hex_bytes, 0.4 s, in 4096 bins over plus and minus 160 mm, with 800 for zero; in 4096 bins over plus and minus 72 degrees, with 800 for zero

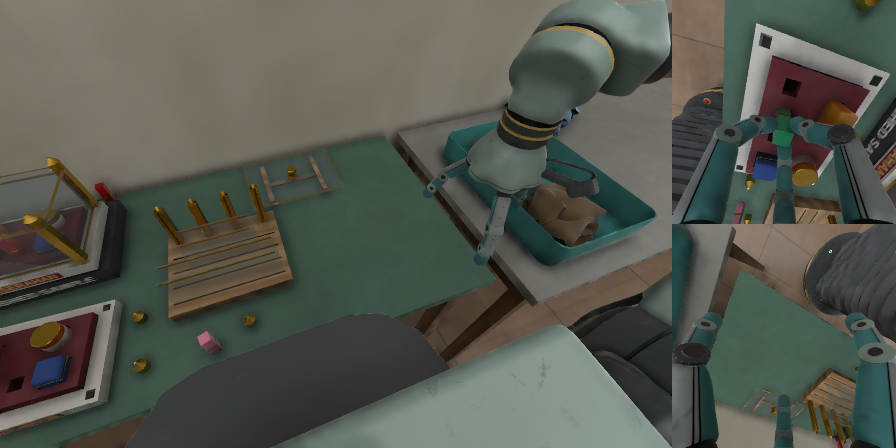R 224 359 302, 0 100 0, -94 0 -34, 142, tips 0 -82 147, 71 41 147, -71 41 147. L -616 536 83, -1 100 1, -90 -1 43, 19, tips 0 17 147, 15 -8 146, -17 -9 146. Base. Camera 633, 0 79 62, 100 0 0

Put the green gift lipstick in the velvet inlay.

800800800800800800000800800800800800800800800800800800800800800800D1A8008CD84C8BA77C85274076385E800800800
